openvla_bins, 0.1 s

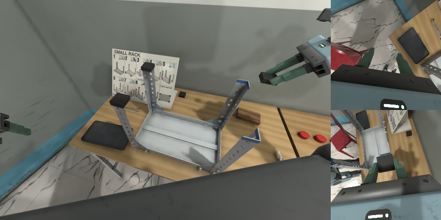R 341 -107 385, -61 36 71, 32 -71 63, 43. L -473 80 374, -14 38 91, 91 -32 27, 63. Base. Head -10 49. Camera 576, 0 -66 -75

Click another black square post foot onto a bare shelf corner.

120 127 130 128 129 126 77 128 128 128 128 128 128 147 128 128 128 128 128
